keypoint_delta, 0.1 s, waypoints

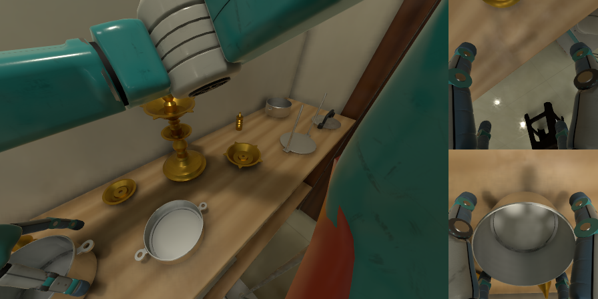R -263 268 38, 0 100 1, -99 0 12, 126, tips 0 -73 123, 72 0 123, 0 72 123, -72 0 123. L -386 155 -251, 1 100 0, 67 0 74, 126, tips 0 73 123, 73 0 123, 0 -73 123, -73 0 123. Base. Head -48 41. Camera 322, 0 66 75, 100 0 0

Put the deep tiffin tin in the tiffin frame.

R499499500501499499502500502t500504500i496500500m500496500r504500500 L501500500498501500499500500 B500500500
